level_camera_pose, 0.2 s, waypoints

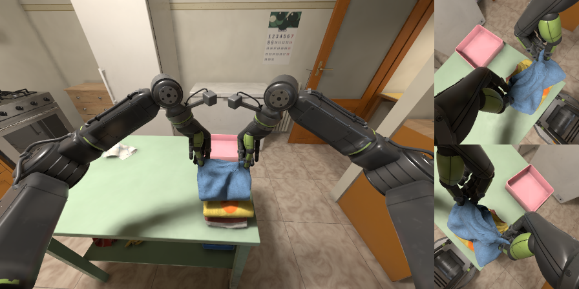R 84 309 330, -7 90 -44, -27 40 87, 2, tips 16 34 125, 22 52 126, 3 50 127, -12 47 122, -27 49 110. L -45 304 332, 7 89 -46, -42 -39 -82, 0, tips 17 -39 124, 22 -55 126, 2 -49 125, -13 -47 122, -28 -49 109. Base. Camera 1309, 0 58 81, 100 0 0
R521577332493590456473540587002t500500500i500500500m500500500r500500500l500500500 L489576333507589454458461418000t500500500i500500500m500500500r500500500l500500500 B500500500

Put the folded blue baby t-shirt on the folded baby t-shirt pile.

R522581331493590456473541587000t505544477i496474486m502486492l500501500 L490579332t504460476i497525488m503511494
